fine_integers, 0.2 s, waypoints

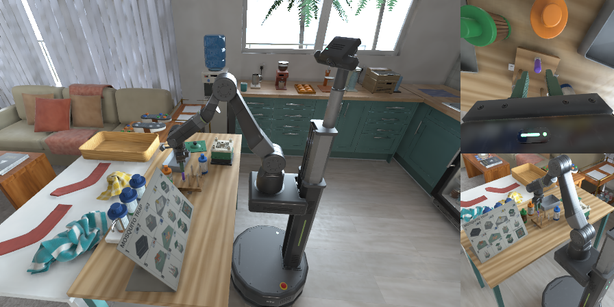R 557 -40 121, 0 0 -100, 34 -94 0, 32. Base. Camera 203 938 876, 7 -84 -55, -100 -8 0
55668,-4006,12132,30951,5372,-31,3193,0,0,0

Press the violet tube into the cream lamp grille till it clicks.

55673,-4053,11806,30951,5369,-35,3193,2,2,0
